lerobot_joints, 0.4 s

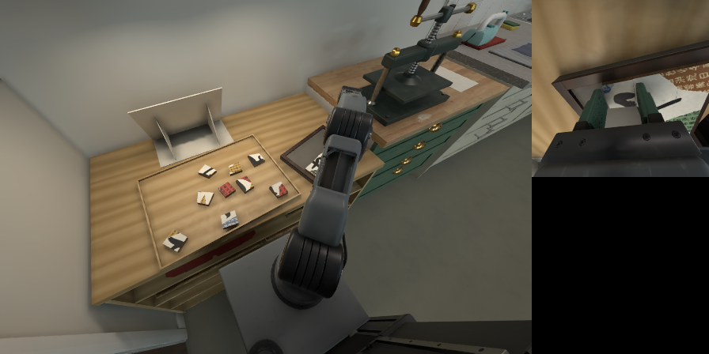R joints 48 61 53 0 66 30, 471 -455 42, 0 0 -100, -98 -21 0, 47. Torso joints 448. Base. Head -27 54. Camera 5 133 666, 52 -27 -81, -46 -89 0
{"j1.pos": 47.9, "j2.pos": 60.8, "j3.pos": 53.0, "j4.pos": 0.2, "j5.pos": 66.0, "j6.pos": 29.6, "grip.pos": 50, "t1.pos": 447.7, "forward.pos": 0.0, "left.pos": 0.0, "turn_left.pos": 0.0, "pan.pos": -27.3, "tilt.pos": 54.0}

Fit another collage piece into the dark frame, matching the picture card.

{"j1.pos": 45.4, "j2.pos": 53.7, "j3.pos": 62.5, "j4.pos": 0.2, "j5.pos": 63.7, "j6.pos": 25.3, "grip.pos": 57, "t1.pos": 447.6, "forward.pos": 0.0, "left.pos": 0.0, "turn_left.pos": 0.0, "pan.pos": -27.3, "tilt.pos": 54.0}
